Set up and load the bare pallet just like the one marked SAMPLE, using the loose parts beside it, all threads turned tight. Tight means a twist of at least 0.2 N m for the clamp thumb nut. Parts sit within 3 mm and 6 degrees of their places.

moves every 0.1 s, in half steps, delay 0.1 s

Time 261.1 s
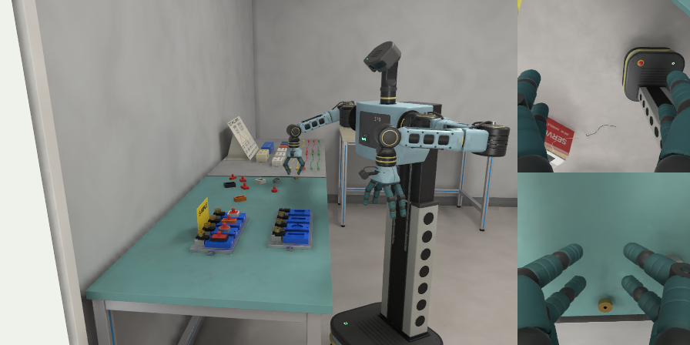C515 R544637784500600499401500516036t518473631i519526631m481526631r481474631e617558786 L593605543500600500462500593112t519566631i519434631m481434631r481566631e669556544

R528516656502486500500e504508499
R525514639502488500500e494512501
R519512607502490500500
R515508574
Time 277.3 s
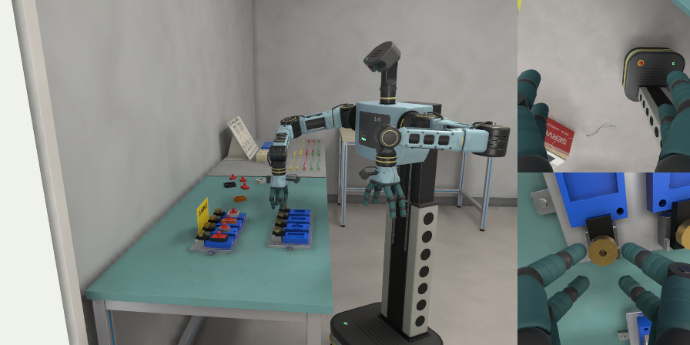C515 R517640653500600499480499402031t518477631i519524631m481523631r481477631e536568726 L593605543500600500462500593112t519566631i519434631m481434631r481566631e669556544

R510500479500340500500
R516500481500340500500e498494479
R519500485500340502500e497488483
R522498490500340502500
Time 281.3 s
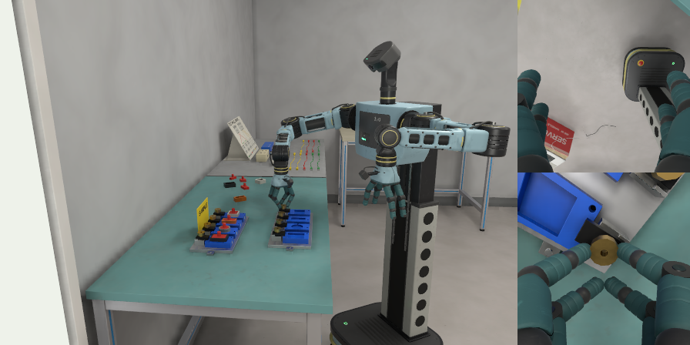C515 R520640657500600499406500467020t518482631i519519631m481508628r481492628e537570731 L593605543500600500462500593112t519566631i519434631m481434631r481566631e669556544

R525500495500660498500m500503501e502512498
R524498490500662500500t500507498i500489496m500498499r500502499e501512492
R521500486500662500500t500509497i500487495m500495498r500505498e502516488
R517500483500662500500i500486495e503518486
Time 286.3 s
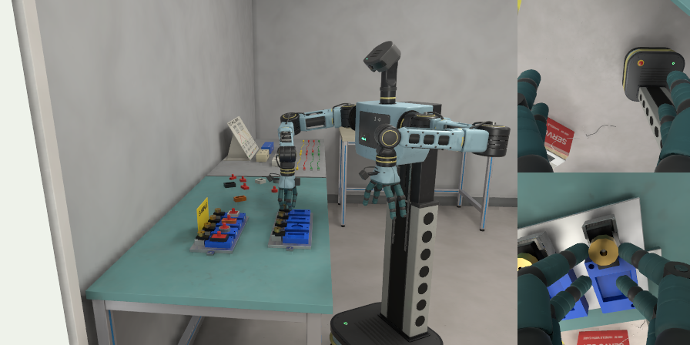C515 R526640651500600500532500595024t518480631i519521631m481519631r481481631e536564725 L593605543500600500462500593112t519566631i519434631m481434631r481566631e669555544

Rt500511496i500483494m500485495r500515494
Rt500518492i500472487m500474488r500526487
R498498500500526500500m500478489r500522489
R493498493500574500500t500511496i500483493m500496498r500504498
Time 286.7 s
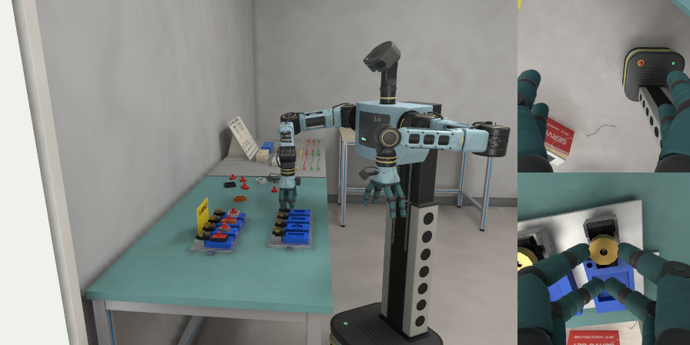C515 R526640651500600500530500595021t518482630i519518631m481506626r481495626e536564725 L593606543500600500462500593112t519566631i519434631m481434631r481566631e669556544

R488498488500618500500t500506498i500490496m500504501r500496502
R484498485500644500500m500503501e500510480
R482498489500656500500t500507497i500487495m500500501r500500501e499504482
R479498492500660500500t500509497i500484494m500497499r500503499
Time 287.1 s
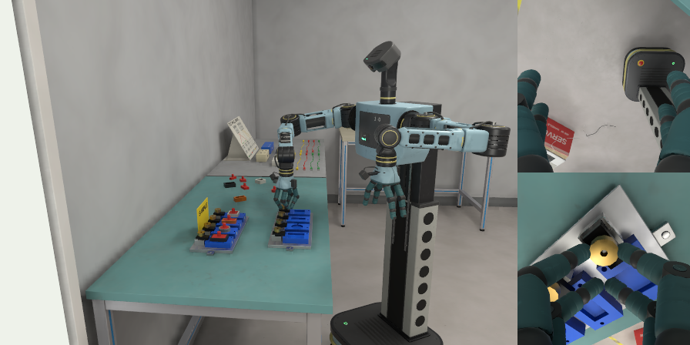C515 R524640649500600500586500551021t518482630i519519631m481509627r481492627e536566722 L593605543500600500462500593112t519566631i519434631m481434631r481566631e669556544

R478498498500660500500t500511497i500482493m500494498r500507497
R477498504500660500500t500513496i500479491m500492496r500508496
R478498508500660500500t500514495i500477490m500491495r500509495e502506502
R479498514500662500500t501513495i500479491m500493496r500507496e501504506
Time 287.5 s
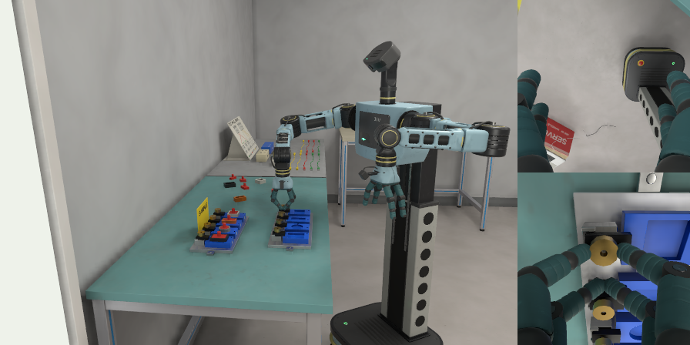C515 R521640648500600500597499476020t518482630i519518631m481506627r481494626e536567722 L593605543500600500463500593112t519566631i519434631m481434631r481566631e669556544

R483498517500662500500t501511496i500481492m500495497r500505497e501502508
R486498522500662500500i500482493m500496498r500504498
R491498525500660500500t500510496i500483493
R497498528500660500500r500504498
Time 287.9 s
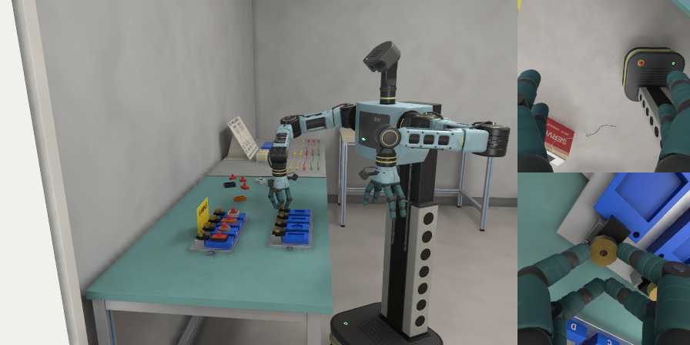C515 R517640651500600499532500405020t519482630i519518631m481507626r481494626e536568724 L593605543500600500462500593112t519566631i519434631m481434631r481566631e669556544

R503498527500662500500e504508523
R507498526500662500500e504506523
R512498525500662500500t500512496i500481492m500495498r500505498e504504523
R518498522500660498500m500494497r500506497e505510519
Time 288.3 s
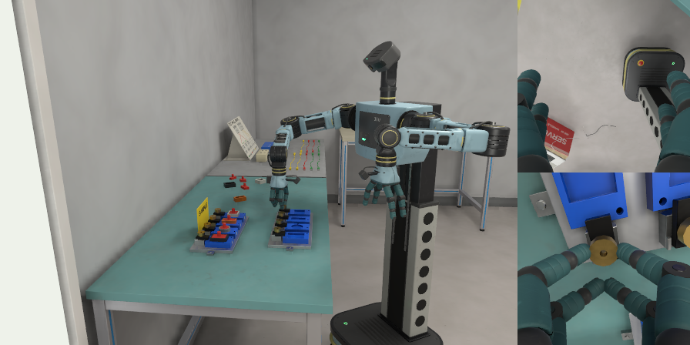C515 R518640655499600500446499416020t518482630i519518631m481507626r481494626e537569728 L593605543500600500462500593112t519566631i519434631m481434631r481566631e669556544

R521498518498660498500e505508519
R524498513498660498500
R525498507500662500500
R526498503500662500500
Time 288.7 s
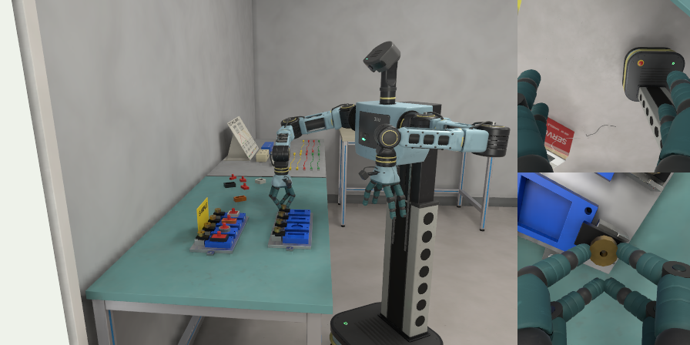C515 R521640657500600499403500477020t518482630i519518631m481506626r481494626e537570731 L593605543500600500462500593112t519566631i519434631m481434631r481566631e669556544

R527498497500662500500e503514496
R524498490500662500500e501512492
R521498486498662500500m500495498r500505498e502514490
R517498483498662500500e503518486
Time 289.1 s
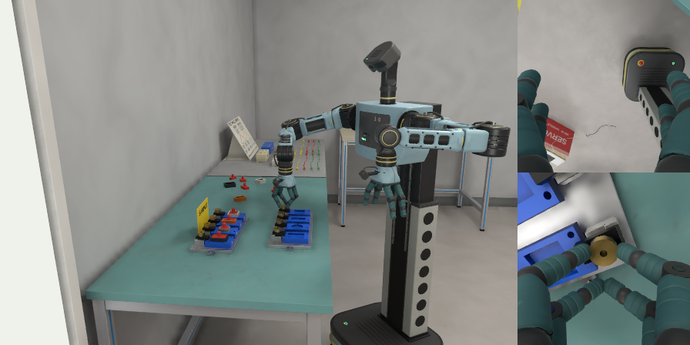C515 R525640656500600500429500570020t518482630i519518631m481506626r481494626e538573731 L593605543500600500462500593112t519566631i519434631m481434631r481566631e669556544

R513498484498634500500e503516486
R508498489500586500500
Rt501510497i499482493m500496498r500504498
R502498500500516500500
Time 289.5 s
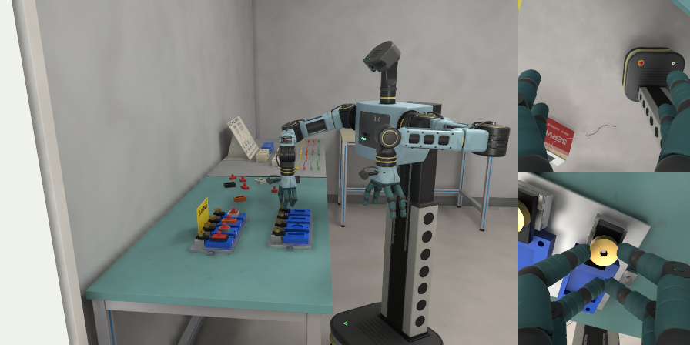C515 R526640653500600500479500598020t518482630i519518631m481507626r481494626e538575729 L593605543500600500462500593112t519566631i519434631m481434631r481566631e669555544

hold
Ri499483493
Rr500503498
Rt500505498i500491497m500498499r500502499
Rt500499500i500499500m500501500r500501500
Rt500498500i500502500m500502500r500498500
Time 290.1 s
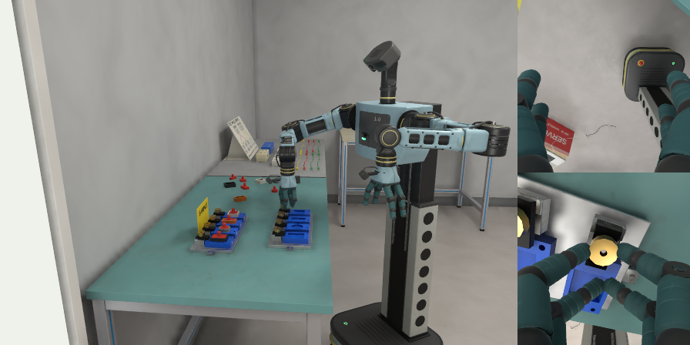C515 R526640653500600500481500598023t519480630i519520631m481508627r481493627e538575729 L593605543500600500462500593112t519566631i519434631m481434631r481566631e669555544

Rt500496500i500504500m500504500r500496500
Rr500496500
hold
Rm500508502r500491502
Rm500510503r500489503
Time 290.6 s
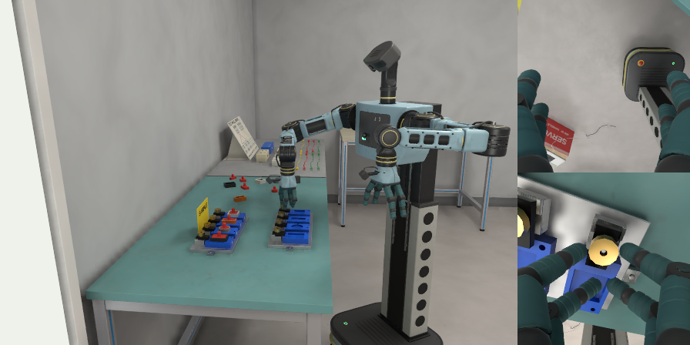C515 R526640653500600500481500598029t519477630i519523631m481512627r481489627e538575729 L593605543500600500462500593112t519566631i519434631m481434631r481566631e669555544

R501500506500474500500i500501500m500510503r500490503
R497500514500426500500t500500501m500507503r500493503
R492498519500382500500m500505502r500496502
R488498522500356500500r500497501e497482514
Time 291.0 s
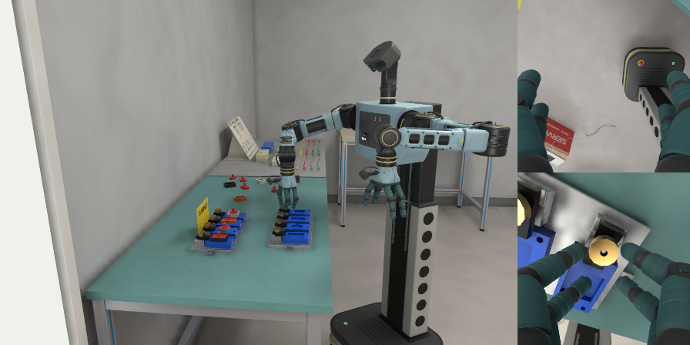C515 R526640655500600500452500588030t519477631i519523631m481522630r481478631e538574730 L593605543500600500462500593112t519566631i519434631m481434631r481566631e669555544

R484498519500346500500e496478511
R479500516500342500500e495478505
R476500510500340500500
R477500504498340500500
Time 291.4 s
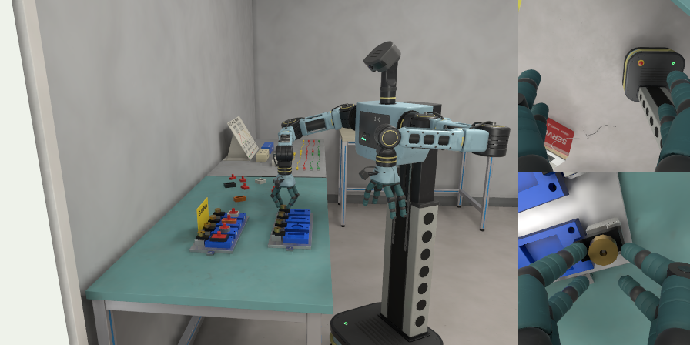C515 R523640657500600500405500532030t519477631i519524631m481523631r481477631e538572731 L593605543500600500462500593112t519566631i519434631m481434631r481566631e669556544

R476498498498338500500
R479498494500338500500e495490483
R479498490500338502500e494486479
R483498485500340502500e494486477
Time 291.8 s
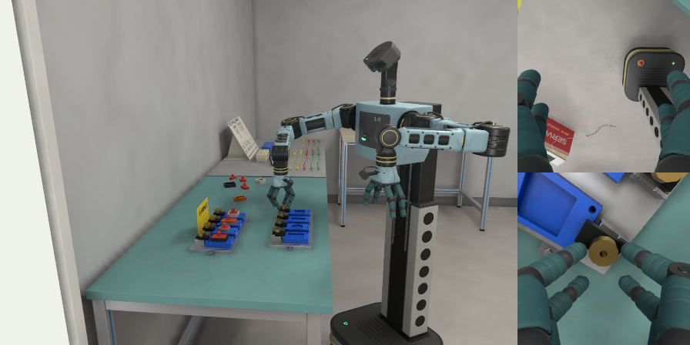C515 R519640656500600500423500437030t519477631i519524631m481523631r481477631e537570729 L593605543500600500462500593112t519566631i519434631m481434631r481566631e669556544

R487500481500340502500e495490475
R494500479500340502500e495492473
R498498477500340502500e495494471
R504498476500338500500e497494473
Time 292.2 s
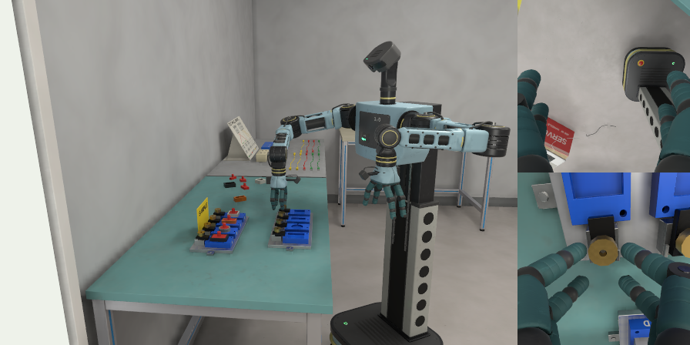C515 R517640652500600500500500400030t519477631i519524631m481523631r481477631e536568725 L593605543500600500462500593112t519566631i519434631m481434631r481566631e669556544

R510498479500338500500e497496473
R516498481500338500500e498494479
R519498485500340502500e497494481
R523500488500340502500e498494487
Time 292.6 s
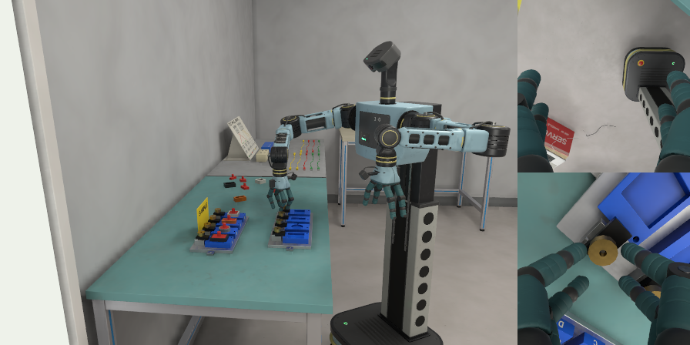C515 R519640649500600500571500429030t519477631i519524631m481523631r481477631e536567723 L593606543500600500462500593112t519566631i519434631m481434631r481566631e669556544

R525500495500340502500e499496494
R526500501500340500500e498490498
R525498507500340500500
R524498511500340500500
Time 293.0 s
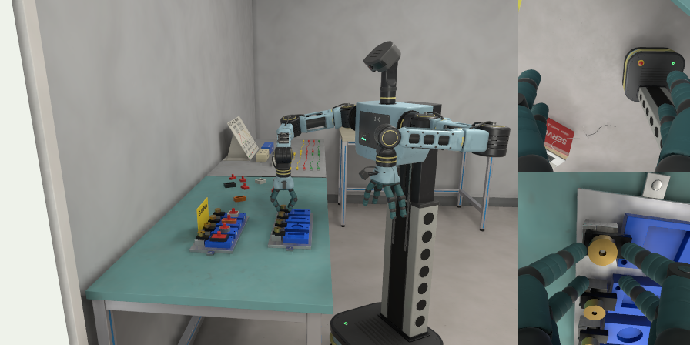C515 R522640648500600500599500510030t519477631i519524631m481523631r481477631e536566722 L593605543500600500462500593112t519566631i519434631m481434631r481566631e669556544

R522498514500338500500
R519500520500338500500
R515500519500366500500t500506500i500496500m500495500r500505500e500492512
R510500514500414500500
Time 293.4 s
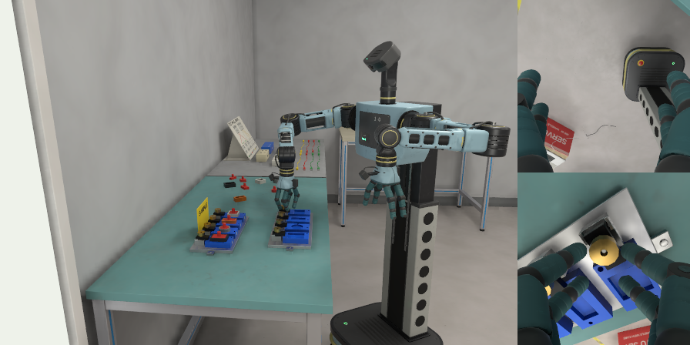C515 R526640650500600500547500588029t519478631i519523631m481523631r481477631e536565724 L593605543500600500462500593112t519566631i519434631m481434631r481566631e669556544

Ri500496500
R503498505500484500500t500502499m500499500r500501500
Rt500510496i500487496m500488496r500512496
Rt500517493i500476490m500477490r500523490
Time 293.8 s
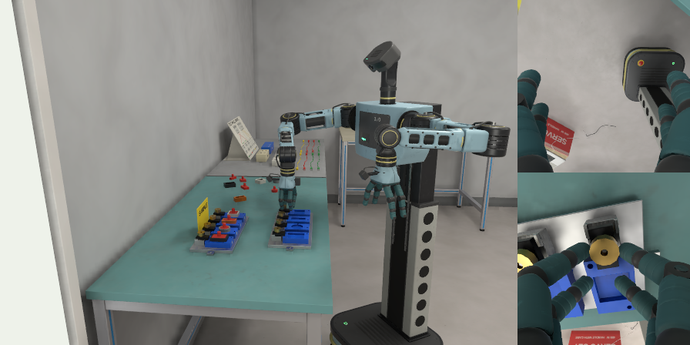C515 R526640651500600500530500595023t519481631i519520631m481517630r481483630e536564725 L593606543500600500462500593112t519566631i519434631m481434631r481566631e669556544

R500498500500526500500t500520492i500472487m500475488r500525488
R495498493500574500500t500517493i500476489m500485493r500514493
R490498488500618500500t500516494i500479491m500492496r500508496
R486498487500646500500t500513495i500482493m500495498r500504498e500510480
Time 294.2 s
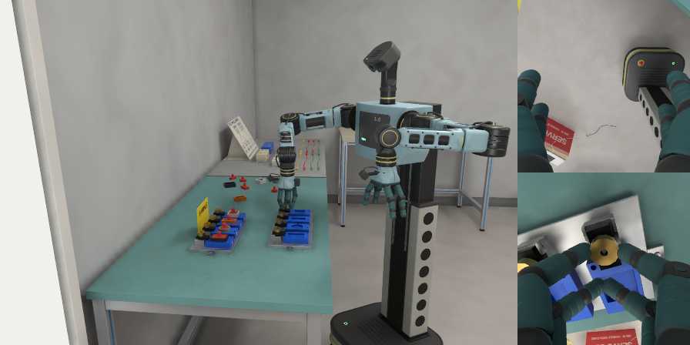C515 R526640650500600500557500582020t519483631i519519631m481506626r481494626e536565723 L593605543500600500462500593112t519566631i519434631m481434631r481566631e669556544

R482498489500656500500t500512496i500484494m500498499r500502499e499504482
R479498494500660500500t500511497i500486495m500499500r500501500
R478498498500660500500t500510497i500487495m500500501r500500501
R477498504500662500500t500510497i500488496
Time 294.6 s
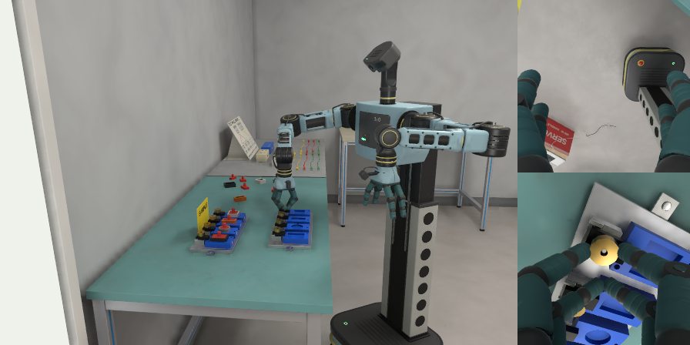C515 R523640648500600500598500520021t519482631i519519631m481507627r481493627e536566722 L593606543500600500462500593112t519566631i519434631m481434631r481566631e669556544

R478498510500662500500t500509498i500489497m500501501r500499501e502508502
R479498514500662500500t500508498i500491498m500503501r500498501e501504506
R484498519500660500500t500506498i500493498m500504501r500496501e501504508
R488500522500660500500t500505498i500494498m500505501r500495501e502508513
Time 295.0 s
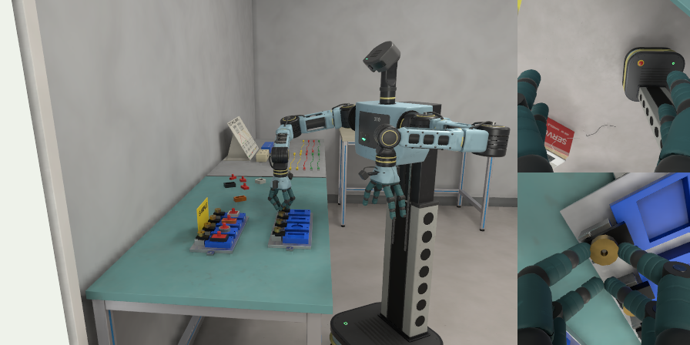C515 R518640649500600500569500428022t519482632i519520631m481509628r481491628e536567722 L593606543500600500463500593112t519566631i519434631m481434631r481566631e669556544

R493500525500660500500t500504499i500495499m500505502r500494502e503506519
R497500526500662500500i500496499e504508523
R503500527500662500500t500507498i500492498m500499500r500501500e504504525
R507500526500662500500t500508498i500490497m500497499r500504499
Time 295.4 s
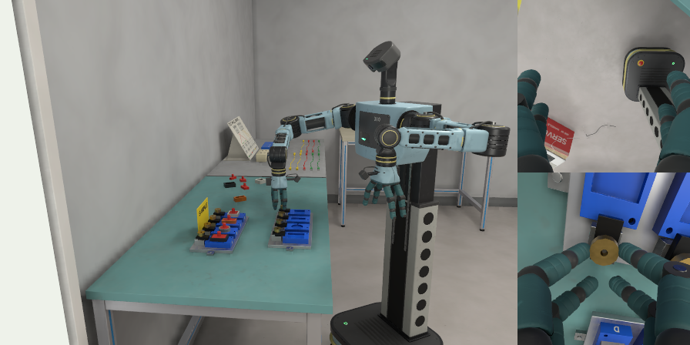C515 R517640653500600500499500400023t519481632i519520631m481513630r481486630e536568725 L593605543500600500462500593112t519566631i519434631m481434631r481566631e670555544

R512500525500662500500i500491497r500503499
R517500519500660500500t500507498i500492497m500499499
R521500516500660500500t500506498i500493498m500502500r500498500
R524500511500662500500t500505499i500495499m500503501r500497501e505510515
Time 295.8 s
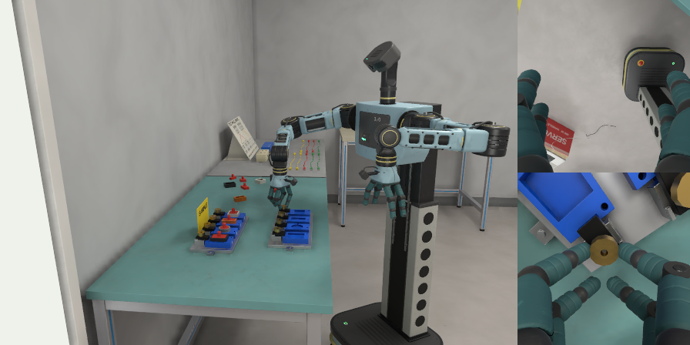C515 R519640657500600500415500447022t518482631i519520631m481511629r481489629e537570730 L593605543500600500462500593112t519566631i519434631m481434631r481566631e669556544

R525498507498662500500t500504499m500504501r500496501e504508511
R526500501498662500500t500505499i500494498m500502501r500498501e503510505
R525500496500662500500e504514503
R522500492500662498500i499493498m500499500r500501500e503516494
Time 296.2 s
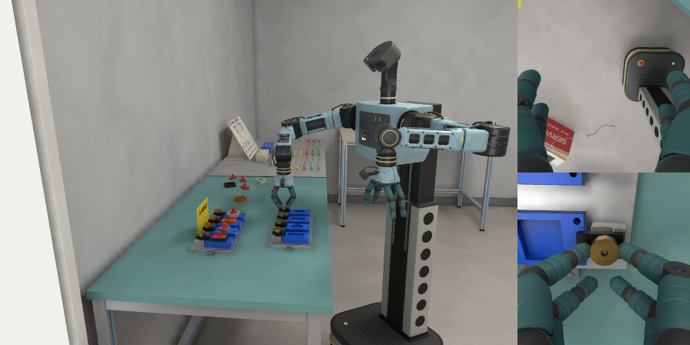C515 R523640657500600499403500522022t518482632i519520631m481514630r481486630e538571731 L593605543500600500462500593112t519566631i519434631m481434631r481566631e669555544

R519500485500660498500i499493498e502516488
R515500483500660500500i499494498e501518482
R511500484500634500500i499494498m500501500r500499500e501516484
R508500491500588500500t501504498i499495498m500502500
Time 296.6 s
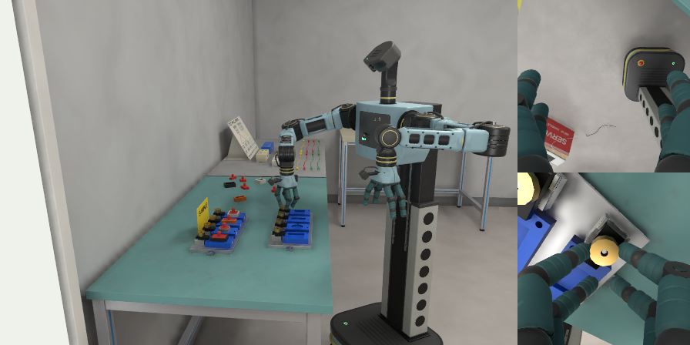C515 R526640654500600500455500589022t518482632i519520631m481513630r481486630e538574730 L593606543500600500462500593112t519566631i519434631m481434631r481566631e669555544

R505500497t501504499i499496499r500498501
Ri499496499r500498500
Rt500506498i499491497m500497499r500503499
Rt500508497i499488496m500493498r500506497
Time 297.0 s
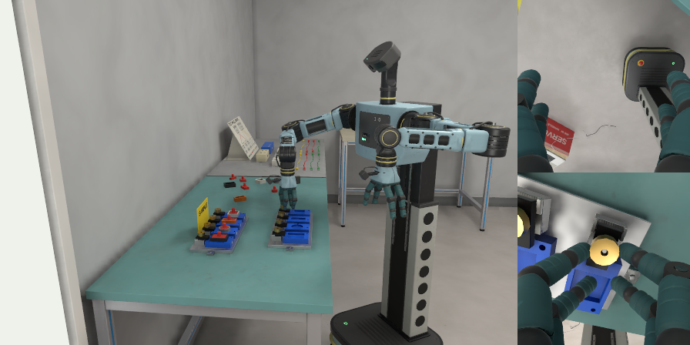C515 R526640653500600500482500598023t519482632i519520631m481515630r481485630e538575729 L593605543500600500462500593112t519566631i519434631m481434631r481566631e669556544

Ri499488496m500494498
Rt500504499i500494499m500499500r500501500
Rt500499500i500501500m500504501r500496501
Rt500497500i500503500m500507501r500493502
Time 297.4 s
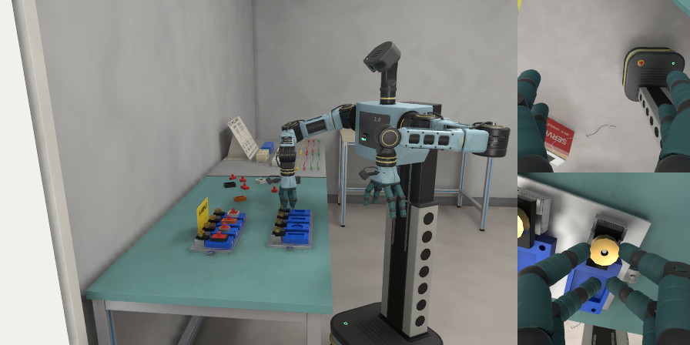C515 R526640653500600500482500598023t519481631i519520631m481511629r481489629e538575729 L593605543500600500462500593112t519566631i519434631m481434631r481566631e669556544

Rt500495500i500505500m500508501r500492501
Rt500496500i500505500m500507501r500493501
Rt500496500i500502500m500505501r500495501
Rt500499500i500499500m500505501r500496501
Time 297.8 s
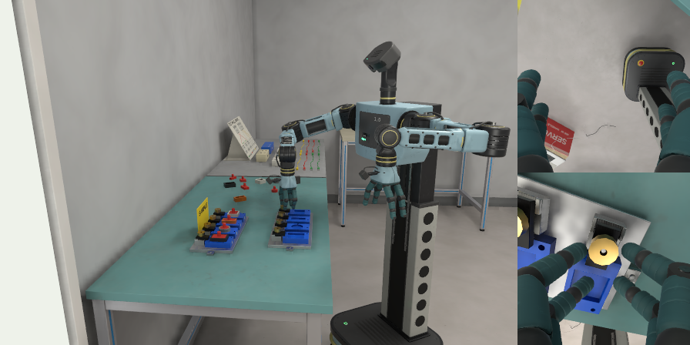C515 R526640653500600500482500598032t519476631i519525631m481519630r481481630e538575729 L593605543500600500462500593112t519566631i519434631m481434631r481566631e669556544

Rr500496501
R499498506500476500500m500503501
R497498514500430500500
R492498519500388502500
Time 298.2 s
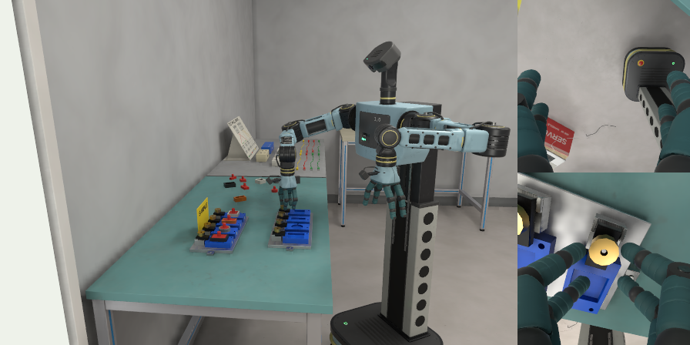C515 R526640654500600500469500595031t519476631i519523631m481522631r481477631e538575729 L593605543500600500462500593112t519566631i519434631m481434631r481566631e669556544

R488500520498362502500m500501500e497480514
R484500519500352500500
R481500517500350500500
R479500512500348500500
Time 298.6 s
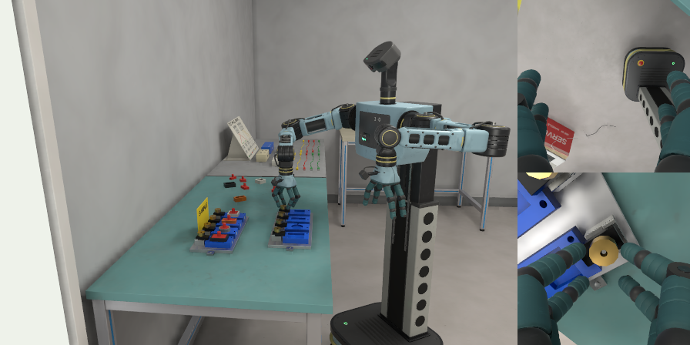C515 R524640657500600500411500546031t519476631i519523631m481523631r481477631e538572731 L593605543500600500462500593112t519566631i519434631m481434631r481566631e669556544

R479498506500348500500
R478498500500346500500e496486491
R478498496500346502500e494484487
R479498490500346500500e494488479
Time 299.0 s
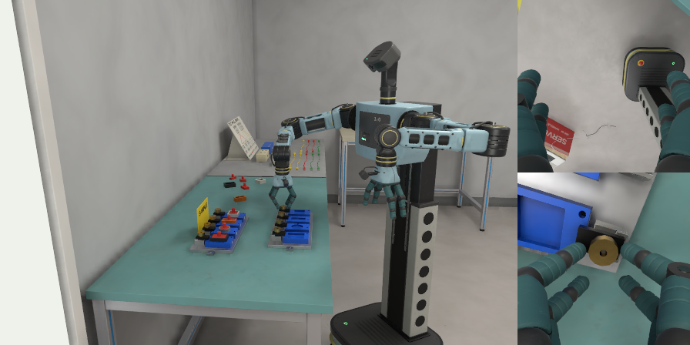C515 R520640657500600500407500464031t519476631i519523631m481523631r481477631e537570730 L593605543500600500462500593112t519566631i519434631m481434631r481566631e669556544

R482498487500348502500e494490477
R487500483500348500500e495492475
R491500482500348500500e495492473
R493498480500346500500e496494475
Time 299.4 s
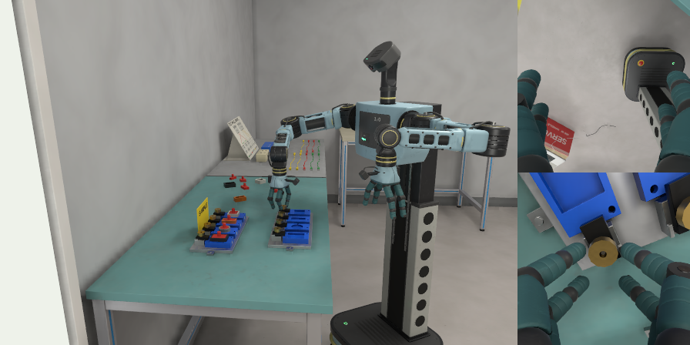C515 R518640654500600500455500410031t519476631i519523631m481523631r481477631e537569728 L593605543500600500462500593112t519566631i519434631m481434631r481566631e669556544

R500498478500346502500e496494475
R506498479498346502500e496496475
R510498479498348500500e496494475
R513498482500348500500e498494479
